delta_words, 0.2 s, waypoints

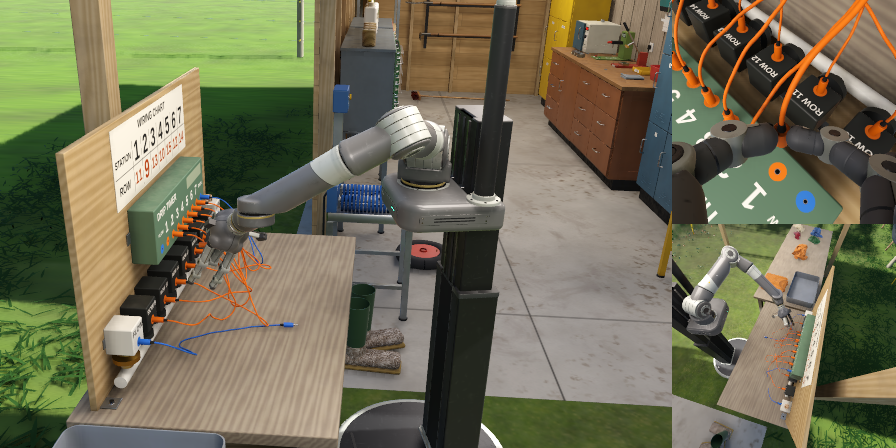R -326 745 1649, -54 60 59, -3 69 -73, 6, tips 0 -17 158, 30 104 171, 0 12 161, -30 104 171. Base. Camera 1005, 1 38 93, 100 -3 0

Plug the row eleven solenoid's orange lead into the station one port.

R left 19 up 1 away 1 tipaway 1 tipleft 1 close 6t500513492i500492504m500477485r500492504 B500500500
